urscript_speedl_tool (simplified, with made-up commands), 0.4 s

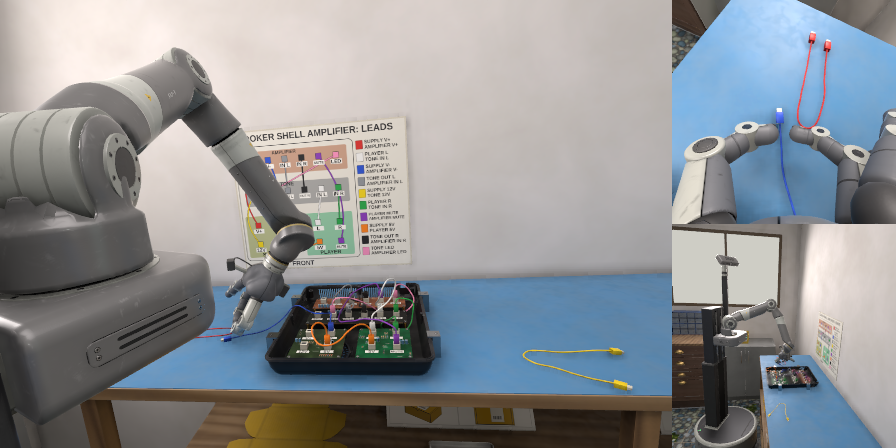R -283 401 851, -61 79 -5, -21 -11 97, 13, tips 0 -19 158, 30 124 157, 0 17 161, -30 124 157. Base. Camera 437, -2 19 98, 100 8 0

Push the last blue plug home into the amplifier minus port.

speedl(in_tool([0.006, -0.008, 0.056, 0.04, -0.17, -0.02]), a=5)
rq_move(234)
set_thumb([0.000, 0.000, 0.000])
set_index([0.000, 0.000, 0.000])
set_middle([0.000, 0.000, 0.000])
set_ring([0.000, 0.000, 0.000])
set_base([0.000, 0.000, 0.000])
